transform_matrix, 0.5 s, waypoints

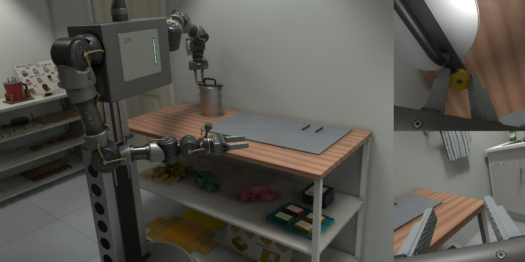R 476 137 932, 80 61 0, 61 -80 0, 64. L -158 819 999, 0 0 -100, -73 -69 0, 26. Base. Camera 1097 -1074 1438, -54 78 -32, 83 55 -7
right matrix: 0.000 0.606 0.796 0.476 -0.004 -0.796 0.606 0.137 1.000 -0.003 0.002 0.932; gripper: 0.064
left matrix: 0.687 -0.726 0.001 -0.158 -0.726 -0.687 -0.003 0.819 0.003 0.001 -1.000 0.999; gripper: 0.026
base: 0.000 0.000 0.000

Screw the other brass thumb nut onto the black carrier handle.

right matrix: 0.004 0.607 0.795 0.476 -0.008 -0.795 0.607 0.136 1.000 -0.008 0.002 0.931
left matrix: -0.321 -0.947 -0.001 -0.158 -0.947 0.321 -0.002 0.819 0.002 0.001 -1.000 0.997; gripper: 0.011
base: 0.000 0.000 0.001
